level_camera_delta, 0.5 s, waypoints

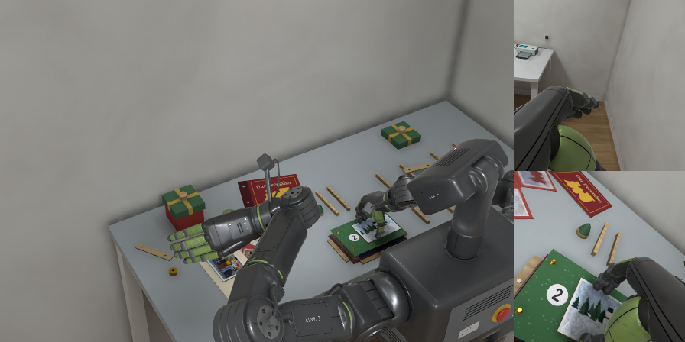R 301 1406 1440, -1 100 -2, -46 1 89, 57, tips 14 13 124, 24 83 126, 7 86 125, -10 43 56, -22 42 51. L -123 1035 1051, -60 62 50, 73 17 67, 96, tips 15 12 123, 21 -106 124, 4 -106 125, -13 -107 122, -28 -104 102. Base. Camera 2250, 0 64 77, 100 0 0

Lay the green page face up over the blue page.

R500507499500500499485t503523496i499488499m500490498r500500500l500500500 L500500500 B500500500
